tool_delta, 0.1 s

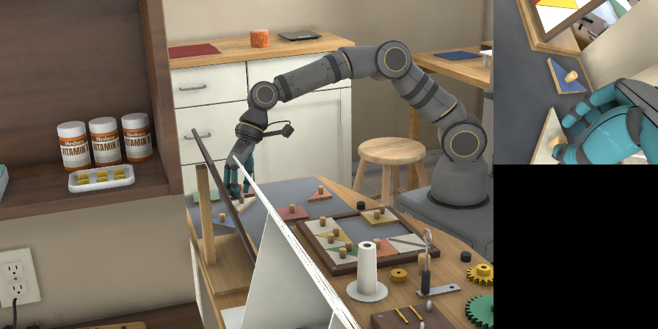R -48 530 1235, 0 100 0, -67 0 -75, 18, tips 13 24 105, 20 55 105, 6 54 105. Base. Camera 568, -2 35 93, 100 7 0

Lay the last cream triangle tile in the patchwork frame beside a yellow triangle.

R500500512500500500491t500505500i500495500m500494500
